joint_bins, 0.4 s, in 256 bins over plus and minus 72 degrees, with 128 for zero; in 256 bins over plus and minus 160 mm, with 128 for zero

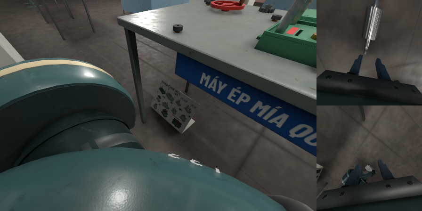R joints 87 122 -79 136 -83 95 -125, 197 -445 620, -1 1 -100, -65 -76 0, 50. L joints 25 49 -118 70 9 -29 84, 138 421 92, 4 20 -98, 26 94 20, 38. Torso joints 14. Base. Head 49 49. Camera 81 59 940, 44 50 -75, 75 -66 0

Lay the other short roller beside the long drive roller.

128 128 128 128 128 128 128 117 121 117 131 110 128 135 129 89 128 128 128 128 128 128
